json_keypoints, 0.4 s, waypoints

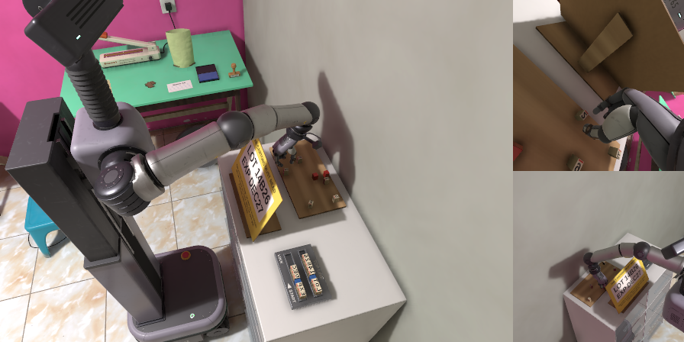R 518 33 59, 20 -1 -98, -98 3 -20, 13, tips 13 22 104, 13 57 105, 5 37 62, -8 34 55. Base. Camera 264 -672 899, 14 63 -76, 97 -23 -2
{"arm": {"points": [494.6, 33.5, 176.3, 534.1, 32.3, 61.8, 502.1, 33.4, 55.4], "thumb": [12.8, 21.6, 104.3], "index": [13.2, 57.1, 105.4], "middle": [5.5, 36.7, 61.8], "ring": [-8.3, 33.8, 55.2]}, "base": [0.0, 0.0, 0.000]}

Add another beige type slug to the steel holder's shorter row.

{"arm": {"points": [491.6, 25.3, 168.4, 531.3, 24.1, 54.0, 499.0, 25.2, 47.5], "thumb": [12.9, 21.4, 104.3], "index": [13.2, 56.5, 105.3], "middle": [5.4, 36.7, 61.7], "ring": [-8.6, 34.0, 55.0]}, "base": [-0.2, 0.0, 0.000]}
